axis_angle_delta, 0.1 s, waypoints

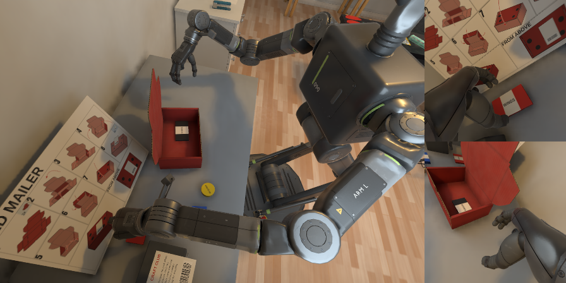R 493 -293 897, -14 22 -97, 85 53 0, 69, tips 14 5 125, 24 88 126, 6 89 125, -10 40 66, -22 39 59. L 690 263 821, 2 -1 -100, -96 28 -2, 69, tips 15 -5 124, 24 -89 125, 6 -89 125, -10 -40 66, -21 -39 60. Base. Camera 554 431 1503, -17 -54 -83, -98 15 10

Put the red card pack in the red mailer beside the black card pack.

right position: 0.0 0.1 0.0; rotation: -0.68 0.38 -0.62 0.3; gripper: 6.9; thumb: 0.0 0.0 0.0; index: 0.0 0.0 0.0; ring: 0.0 0.0 -0.1; little: 0.0 0.0 0.0
left position: -0.2 -0.1 -1.7; gripper: 6.8; thumb: 0.0 0.0 0.0; index: 0.0 0.0 0.0; middle: 0.0 0.1 0.0; ring: -0.1 0.0 0.0; little: 0.0 0.0 0.0
base: -0.1 0.0 0.0
